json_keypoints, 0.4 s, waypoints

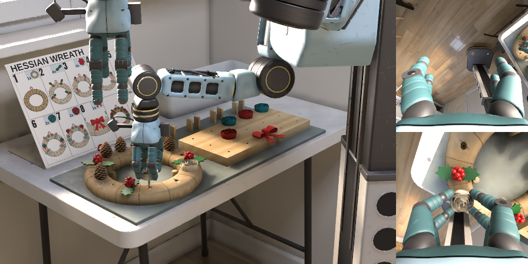R 394 -120 87, 0 -1 -100, -18 -98 1, 24, tips 19 -21 129, 19 20 130, -19 19 130, -19 -21 130. L 428 307 442, 0 0 -100, 0 -100 0, 112, tips 19 66 131, 19 -66 131, -19 -66 131, -19 66 131. Base. Camera 341 1297 754, -4 -93 -37, -100 5 -1
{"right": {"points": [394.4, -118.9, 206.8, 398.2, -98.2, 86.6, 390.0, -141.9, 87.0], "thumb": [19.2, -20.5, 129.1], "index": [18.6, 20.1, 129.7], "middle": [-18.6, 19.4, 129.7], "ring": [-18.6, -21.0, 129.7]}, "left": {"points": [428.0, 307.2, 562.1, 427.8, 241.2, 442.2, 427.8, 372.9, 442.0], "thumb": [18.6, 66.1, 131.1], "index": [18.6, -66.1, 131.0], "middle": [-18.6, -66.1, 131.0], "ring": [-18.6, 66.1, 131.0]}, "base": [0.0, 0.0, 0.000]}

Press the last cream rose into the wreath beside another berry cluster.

{"right": {"points": [393.5, -118.6, 181.4, 396.4, -105.3, 61.3, 391.0, -134.1, 61.6], "thumb": [18.2, 5.0, 117.1], "index": [19.6, -21.4, 101.2], "middle": [-17.6, -21.1, 102.2], "ring": [-17.6, 21.5, 101.2]}, "left": {"points": [427.9, 307.2, 562.1, 427.7, 241.2, 442.2, 427.7, 372.9, 442.0]}}
